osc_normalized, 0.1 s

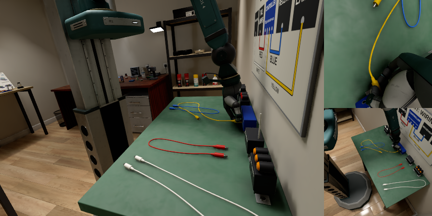R 611 50 30, 54 -46 -71, -30 68 -67, 0, tips 22 36 106, 19 57 107, 7 45 63. Base. Camera 716 -506 298, -58 75 -33, 81 57 -12

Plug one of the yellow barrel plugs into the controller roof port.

[-0.018, -0.005, 0.000, 0.000, 0.000, 0.000, 1.00, 0.013, -0.062, 0.038, -0.013, 0.063, 0.037, 0.000, 0.000, 0.000, 0.000, 0.000, 0.000]
